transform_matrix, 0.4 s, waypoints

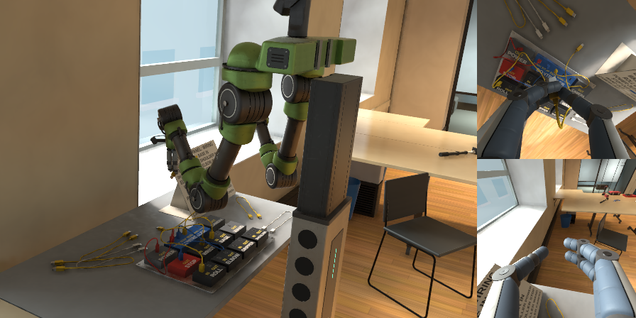R 467 -633 427, 15 -93 -34, -98 -19 8, 24, tips 0 -21 145, 12 20 146, -12 20 146. L 498 -39 309, -3 -4 -100, 47 -88 2, 1, tips 0 10 144, 12 -2 143, -12 -15 147. Base. Camera -551 1465 927, 44 -85 -29, -88 -48 7
right matrix: 0.142 -0.978 0.152 0.467 -0.321 -0.191 -0.928 -0.633 0.937 0.083 -0.341 0.427; gripper: 0.024; thumb: 0.000 -0.021 0.145; index: 0.012 0.020 0.146; middle: -0.012 0.020 0.146
left matrix: 0.882 0.470 -0.033 0.498 0.469 -0.883 -0.036 -0.039 -0.046 0.016 -0.999 0.309; gripper: 0.001; thumb: 0.000 0.010 0.144; index: 0.012 -0.002 0.143; middle: -0.012 -0.015 0.147
base: 0.000 0.000 0.000

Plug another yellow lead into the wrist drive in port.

right matrix: 0.142 -0.978 0.152 0.467 -0.320 -0.191 -0.928 -0.633 0.937 0.083 -0.340 0.427
left matrix: 0.616 0.777 -0.132 0.409 0.677 -0.607 -0.415 0.002 -0.403 0.166 -0.900 0.226; gripper: 0.000; thumb: 0.000 0.001 0.140; middle: -0.012 0.002 0.140
